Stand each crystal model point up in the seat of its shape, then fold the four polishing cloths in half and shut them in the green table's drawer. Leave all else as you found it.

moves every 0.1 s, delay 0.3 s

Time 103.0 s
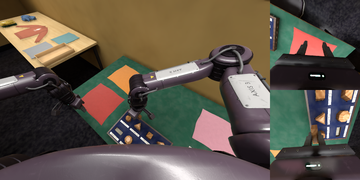C554 R501647304500600500437500422019e571550310 L413644315500600500405500530052e372546260 E500554

R460500476
R468506479
R477511485
R487518492
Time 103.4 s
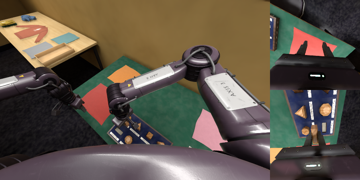C554 R482647293500600500437500422019e551551312 L413644315500600500405500530052e373547260 E500554

R495523496
R500524498
R501523499
R501518499
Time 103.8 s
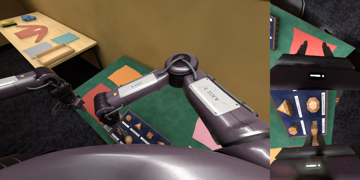C554 R473654288500600500437500422019e538556310 L413644315500600500405500530052e373547261 E500554

R501512499
R501505499
hold
hold
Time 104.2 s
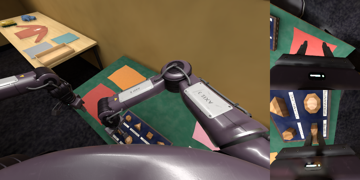C554 R473663288499600500437500422019e537562308 L413644315500600500405500530052e373547261 E500554

R501499499
hold
hold
R502499499
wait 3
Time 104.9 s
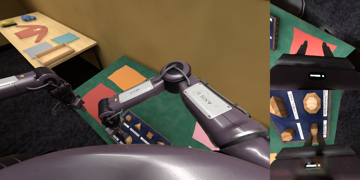C554 R473664288499600500437500422019e537563308 L413644315500600500405500530052e373547261 E500554

R501501499
R502502498
R502503498500500499500
R502504498
R501504499
